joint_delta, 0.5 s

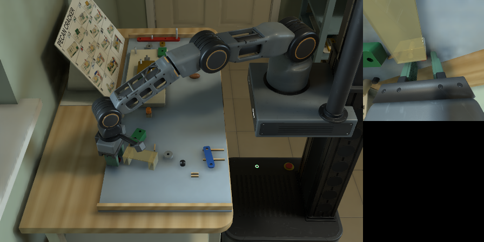R joints -27 74 40 0 66 -139, 624 290 26, 0 1 -100, 25 97 1, 33. Torso joints 518. Base. Camera 375 1151 1025, 3 -71 -70, -100 -2 -2

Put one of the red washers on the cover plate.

R500500501500499500467 B500500500
